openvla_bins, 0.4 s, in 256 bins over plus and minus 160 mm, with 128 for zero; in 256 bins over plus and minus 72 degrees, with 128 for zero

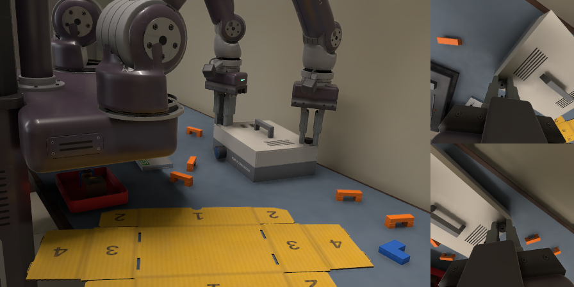R 210 -12 956, -6 95 31, 98 12 -17, 18. L 21 -59 1064, -6 95 31, 77 24 -59, 18. Base. Camera 360, 6 -95 -31

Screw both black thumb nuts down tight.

128 128 128 123 210 154 0 128 128 129 123 210 156 1 128 128 128
